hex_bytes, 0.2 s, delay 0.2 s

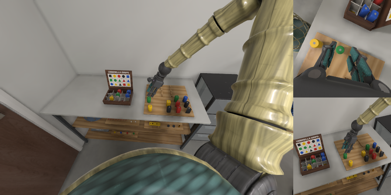R 31 541 582, -39 92 -2, -6 0 100, 43. Base. Head -24 46. Camera 661, 0 72 70, 100 0 0

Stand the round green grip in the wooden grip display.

8277EC8527EA68787C9D9800800800800800
